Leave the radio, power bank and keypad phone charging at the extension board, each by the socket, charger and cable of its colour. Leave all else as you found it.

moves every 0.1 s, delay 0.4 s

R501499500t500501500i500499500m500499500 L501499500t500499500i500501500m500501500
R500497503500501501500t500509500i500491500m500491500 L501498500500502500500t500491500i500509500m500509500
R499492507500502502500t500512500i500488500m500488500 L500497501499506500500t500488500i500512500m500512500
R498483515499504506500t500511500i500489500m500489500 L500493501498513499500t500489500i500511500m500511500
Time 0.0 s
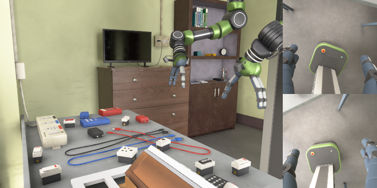C509 R545532523491599496478502598126t500425646i512574647m488574647e627450559 L590538442489599502446492584126t500575645i512426647m488426647e677448461

R496473524498506510500t500510499i500490499m500490499 L499489502496522499500t500489500i500511500m500511500
R494463534497509516500t500511500i500489500m500489500 L499484503495530498500t500489500i500511500m500511500
R492455541496511520500t500511500i500490500m500490500 L498481503495537497500t500489500i500511500m500511500
R491450546496512522500t500514501i500489501m500489501 L498479503494541496500t500489500i500511500m500511500
R490449547496513522500t500502500i500498500m500498500 L498478503494543496500t500489500i500511500m500511500
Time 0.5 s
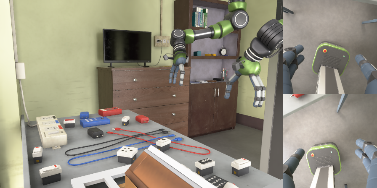C509 R544529526487599496481502598106t500438646i512561647m488561647e629450559 L590536442490599502454494588106t500563646i512439647m488439647e676448461

R489448547497513520500t500513499i500490499m500490499 L498478504493542498500t500489500i500511500m500511500
R488448547499513515500t500497499i500501499m500501499 L498478504491541501500t500494500i500504500m500504500
R488447548500513509500 L499478504489540505500t500477495i500518497m500518497
R488447548501513504500 L499477504488540508500t500494499i500505499m500505499
R488447548501513499500 L500478505487539511500t500478495i500519497m500519497
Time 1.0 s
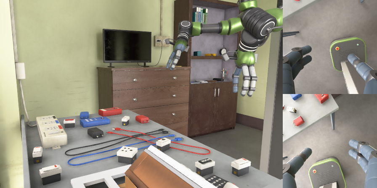C509 R540509544458591494497505600079t500452646i512548647m488548647e646448558 L589528444494600497508503600073t500546646i512456647m488456647e670449457

R488447547502513496500 L500478504486539512500t500509502i500494501m500494501
R487447547501514495500 L500480504486539511500
R487447547501514496500 L500480503485540510500
R488450544500512498500 L500482503485540508500
R490454540500511500500 L500482503485540506500
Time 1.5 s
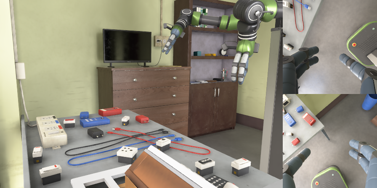C509 R534486564450586503515506599082t500450645i512548646m488548646e647448554 L588519445479597487561523576035t500525643i512472645m488472645e672449456

R493463532499508501500 L500483502485540504500
R495473523499506502500 L500484502484541502500
R497484514500504502500 L500484502483541500500
R499492507 L499484502483540498500
L500484502482539496500
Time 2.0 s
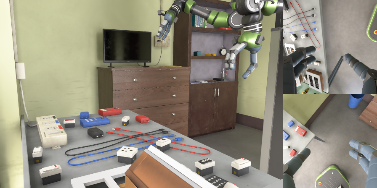C509 R528465583454588511533505594082t500450645i512549646m488549646e633450558 L587511446458590486587544523059t500538646i512462646m488462646e681448455

R501498500 L500485502482539494500
L499485502481539492500
L498484502481538491500
L498484502481537489500
L498483502481537487500
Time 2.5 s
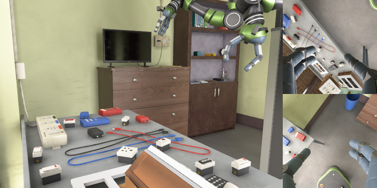C509 R527460588453587513537506593082t500450645i512549646m488549646e628450561 L586504447453588491582540459059t500539646i512462646m488462646e684447452

L498483503481536485500
L498481503481535483500
L497480504482534481500
L497479504482533479500
L497478504484533476500
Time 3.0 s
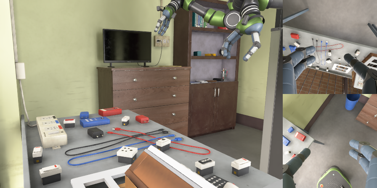C509 R527460588453587513537506593082t500450645i512549646m488549646e628450561 L586497448462592490549511414059t500539646i512462646m488462646e682447449

L497477504487532474500
L496476504490531472500
L496475503493531471500
L496475503496532471500
L497475503499533473500
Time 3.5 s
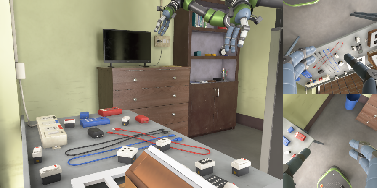C509 R527460588453587513537506593082t500450645i512549646m488549646e628450561 L584489450484597480499479402059t500539646i512462646m488462646e675449449

L498476503501533476500
L498479502503531479500
L499484501503526484500
L499488501503519489500
L500493500502512494500
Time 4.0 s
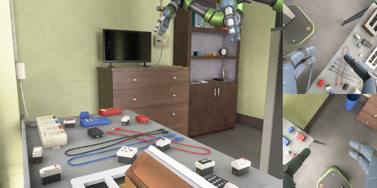C509 R527460588453587513537506593082t500450645i512549646m488549646e628450561 L583478451513595473447484417059t500539646i512462646m488462646e664450452

L501496500
hold
hold
hold
hold
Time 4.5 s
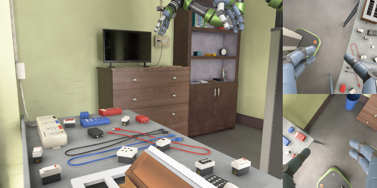C509 R527460588453587513537506593082t500450645i512549646m488549646e628450561 L582473452523593471422500438059t500539646i512462646m488462646e660450454

hold
R502499500 L502500499
R503498499 L503500499
hold
R502499499
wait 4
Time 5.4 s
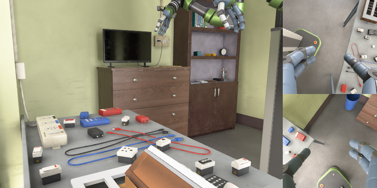C509 R527460588453587513537506593082t500450645i512549646m488549646e628450560 L582472452523593471421500438059t500539646i512462646m488462646e661450454

B505496498
B514490495
B523484492
B531479489
B538473486
B544468483
B549465482
